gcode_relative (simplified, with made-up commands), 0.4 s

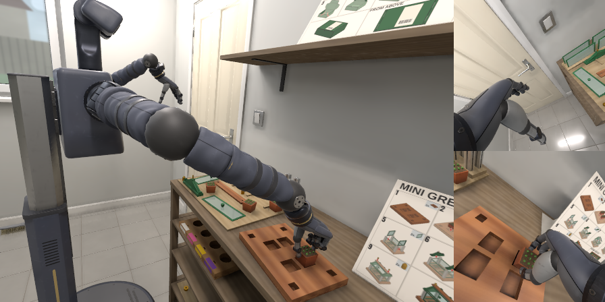R 464 -648 58, 1 -1 -100, 97 -23 1, 23, tips 15 21 124, 15 73 125, 6 45 63, -10 43 56, -22 42 51. L 456 259 388, 0 0 -100, -100 0 0, 96, tips 15 12 123, 21 -106 124, 4 -106 125, -13 -107 122, -28 -104 102. Base. Camera -79 -930 484, 60 75 -26, 79 -61 8

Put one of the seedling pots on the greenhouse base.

T1 G91 G1 X0.5 Y1.1 Z-5.9 A-0.4 B0.6 C0.0 S7.8
